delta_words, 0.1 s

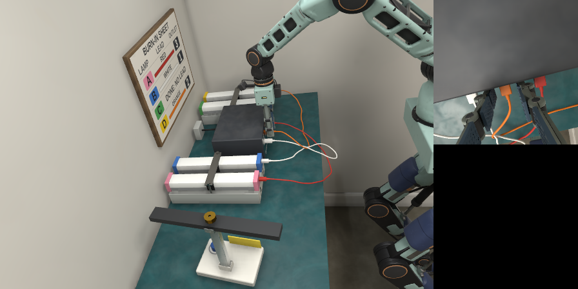R 47 697 1017, 0 100 0, 20 0 98, 35. Base. Camera 1566, -12 58 81, 98 21 0

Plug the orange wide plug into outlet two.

R right 10 up 23 near 2
